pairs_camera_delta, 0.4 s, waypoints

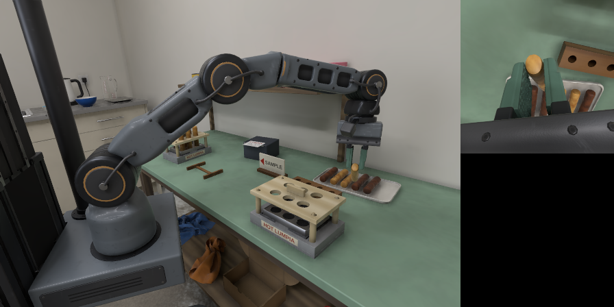R 318 23 641, 0 98 22, -87 -10 47, 17. Base. Camera 1155, -7 -94 -34

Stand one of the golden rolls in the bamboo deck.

position x=-79 y=-24 z=-54 rotation rx=-24.1 ry=-10.9 rz=+7.8 grip=-2 | base forward=+0 left=+0 turn_left=+0.0
